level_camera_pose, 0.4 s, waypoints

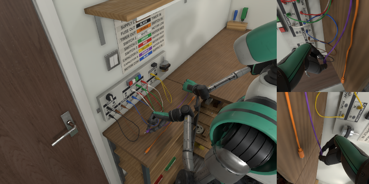R 279 774 970, 39 52 76, -88 -3 48, 0, tips 13 36 125, 16 58 126, 7 45 65, -10 42 58, -22 41 53. L -11 767 630, -71 54 -45, 56 4 -83, 1, tips 13 -34 125, 16 -57 126, 7 -45 65, -10 -42 57, -22 -41 52. Base. Camera 831, -6 63 78, 100 9 0
R570694492539552576412497548000t500500500i500500500m500500500r500500500l500500500 L497692407429554455556504417001t500500500i500500500m500500500r500500500l500500500 B500500500

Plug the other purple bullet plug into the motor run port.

R569687495522550584403504524000t501509498i501492498m500500502 L500684415418552475528499404000t501492498i501508497m500501502l500499501
